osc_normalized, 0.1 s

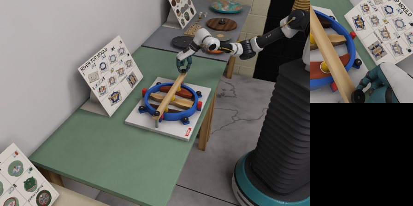R 519 -471 117, 0 0 -100, 94 -33 0, 13, tips 11 26 124, 19 63 125, 6 45 70, -10 41 62, -22 40 56. Base. Camera 1298 706 970, -35 -70 -61, -89 46 -1

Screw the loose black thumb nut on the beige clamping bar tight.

[0.000, 0.000, 0.000, 0.000, 0.000, 0.000, 1.00, -0.011, -0.043, 0.007, -0.012, 0.045, 0.012, 0.000, 0.000, 0.000, 0.000, 0.000, 0.000, 0.000, 0.000, 0.000, 0.000, 0.000, 0.000]
